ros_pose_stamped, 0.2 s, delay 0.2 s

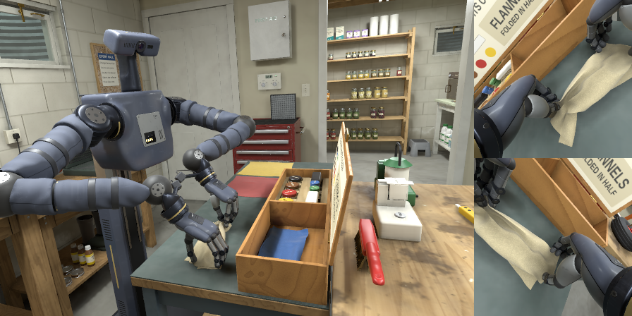R 477 -278 -2, -3 -1 -100, 94 34 -3, 49, tips 15 16 124, 21 79 125, 4 79 125, -13 80 122, -28 82 109. L 444 -99 9, 1 0 -100, -100 5 -1, 0, tips 16 -41 125, 21 -53 126, 2 -48 125, -13 -47 122, -28 -49 110. Base. Camera 854 -855 432, -41 88 -25, 91 41 -7
right_pose: {position: {x: 0.4765, y: -0.2781, z: -0.0020}, orientation: {x: -0.573, y: -0.820, z: 0.010, w: 0.008}}
right_gripper: {position: 0.0487}
right_thumb: {thumb_x: 0.0148, thumb_y: 0.0156, thumb_z: 0.1242}
right_index: {index_x: 0.0208, index_y: 0.0795, index_z: 0.1253}
right_middle: {middle_x: 0.0043, middle_y: 0.0793, middle_z: 0.1255}
right_ring: {ring_x: -0.0128, ring_y: 0.0803, ring_z: 0.1221}
right_little: {little_x: -0.0277, little_y: 0.0819, little_z: 0.1091}
left_pose: {position: {x: 0.4444, y: -0.0986, z: 0.0085}, orientation: {x: -0.688, y: 0.726, z: -0.005, w: 0.004}}
left_gripper: {position: 0.0000}
left_thumb: {thumb_x: 0.0157, thumb_y: -0.0412, thumb_z: 0.1251}
left_index: {index_x: 0.0211, index_y: -0.0533, index_z: 0.1265}
left_middle: {middle_x: 0.0024, middle_y: -0.0482, middle_z: 0.1252}
left_ring: {ring_x: -0.0128, ring_y: -0.0467, ring_z: 0.1217}
left_little: {little_x: -0.0276, little_y: -0.0489, little_z: 0.1095}
base: {forward: 0.0000, left: 0.0000, turn_left: 0.000}

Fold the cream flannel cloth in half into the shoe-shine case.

right_pose: {position: {x: 0.4761, y: -0.2789, z: -0.0060}, orientation: {x: -0.573, y: -0.819, z: 0.010, w: 0.008}}
right_gripper: {position: 0.0504}
right_thumb: {thumb_x: 0.0151, thumb_y: 0.0147, thumb_z: 0.1247}
right_index: {index_x: 0.0208, index_y: 0.0796, index_z: 0.1253}
right_middle: {middle_x: 0.0043, middle_y: 0.0792, middle_z: 0.1255}
right_ring: {ring_x: -0.0128, ring_y: 0.0804, ring_z: 0.1221}
right_little: {little_x: -0.0271, little_y: 0.0821, little_z: 0.1096}
left_pose: {position: {x: 0.4446, y: -0.0989, z: 0.0084}, orientation: {x: -0.688, y: 0.726, z: -0.005, w: 0.004}}
left_thumb: {thumb_x: 0.0197, thumb_y: -0.0779, thumb_z: 0.1056}
left_index: {index_x: 0.0188, index_y: -0.0284, index_z: 0.1145}
left_middle: {middle_x: 0.0047, middle_y: -0.0396, middle_z: 0.1202}
left_ring: {ring_x: -0.0127, ring_y: -0.0466, ring_z: 0.1217}
left_little: {little_x: -0.0280, little_y: -0.0495, little_z: 0.1096}
